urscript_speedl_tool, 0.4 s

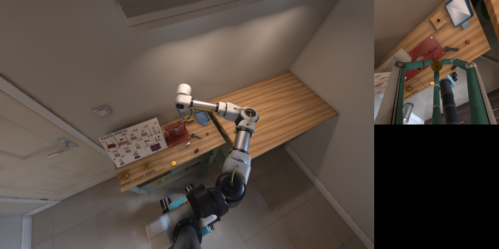R -22 949 575, 0 100 -1, 75 0 -66, 25, tips 0 -18 198, 16 10 199, -17 10 199. Camera 1212, 0 87 49, 100 0 0

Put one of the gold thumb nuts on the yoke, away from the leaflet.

speedl(in_tool([0.010, -0.010, 0.013, 0.01, 0.01, -0.15]), a=5)
rq_move(240)
set_thumb([0.000, 0.000, 0.000])
set_index([0.000, 0.000, 0.000])
set_middle([0.000, 0.000, 0.000])
